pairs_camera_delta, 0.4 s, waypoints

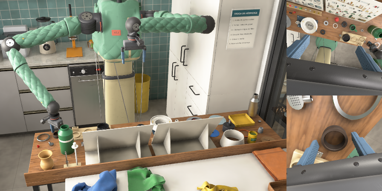R -602 263 2126, 0 88 48, -80 -29 53, 78. L -55 -202 1756, -1 88 48, -97 11 -20, 110. Base. Camera 2081, 1 -88 -48

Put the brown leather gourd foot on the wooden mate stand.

R: position x=+0 y=+5 z=+4 rotation rx=-0.1 ry=+0.0 rz=+0.0 | L: position x=-1 y=-1 z=+1 rotation rx=-0.1 ry=+0.0 rz=+0.0 | base forward=+0 left=+0 turn_left=+0.0
